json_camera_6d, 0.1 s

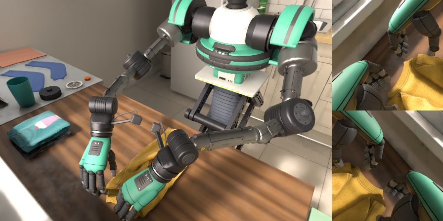R -166 206 621, 10 82 56, -24 56 -79, 48, tips 15 16 124, 21 78 125, 4 78 125, -13 79 121, -28 81 110. L -75 244 567, -5 76 65, 90 -24 35, 48, tips 15 -16 124, 21 -78 125, 4 -79 125, -13 -79 121, -27 -81 109. Base. Camera 563, 0 -82 -58
{"right": {"position": [-0.166, 0.206, 0.621], "rotation": [0.967, 0.056, -0.248, -0.236, 0.563, -0.792], "gripper": 0.048, "thumb": [0.015, 0.016, 0.124], "index": [0.021, 0.078, 0.125], "middle": [0.004, 0.078, 0.125], "ring": [-0.013, 0.079, 0.121], "little": [-0.028, 0.081, 0.110]}, "left": {"position": [-0.075, 0.244, 0.567], "rotation": [-0.428, -0.603, 0.674, 0.903, -0.245, 0.354], "gripper": 0.048, "thumb": [0.015, -0.016, 0.124], "index": [0.021, -0.078, 0.125], "middle": [0.004, -0.079, 0.125], "ring": [-0.013, -0.079, 0.121], "little": [-0.027, -0.081, 0.109]}, "base": [0.000, 0.000, 0.000]}

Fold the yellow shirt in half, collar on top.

{"right": {"position": [-0.164, 0.211, 0.624], "rotation": [0.972, 0.053, -0.229, -0.219, 0.564, -0.796], "gripper": 0.049, "thumb": [0.015, 0.016, 0.124], "index": [0.021, 0.078, 0.125], "middle": [0.004, 0.079, 0.125], "ring": [-0.013, 0.079, 0.121], "little": [-0.028, 0.081, 0.110]}, "left": {"position": [-0.074, 0.247, 0.574], "rotation": [-0.413, -0.598, 0.687, 0.910, -0.239, 0.339], "gripper": 0.051, "thumb": [0.015, -0.014, 0.124], "index": [0.021, -0.080, 0.125], "middle": [0.004, -0.080, 0.125], "ring": [-0.013, -0.080, 0.121], "little": [-0.027, -0.083, 0.109]}, "base": [0.000, 0.000, 0.000]}
